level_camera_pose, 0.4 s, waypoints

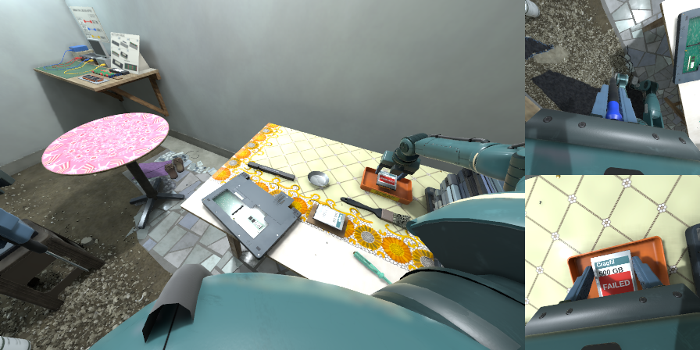R 526 523 529, 21 93 30, 86 -3 -51, 69. L -361 239 117, 0 100 0, 94 0 34, 17. Base. Head -20 45. Camera 573, 0 71 71, 100 0 0
R632631382521593530586497449069 L410560279500600500594500534017 B500500500 E500500

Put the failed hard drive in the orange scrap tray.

R632633382521593530586496449063 L410560279500600500594500534000
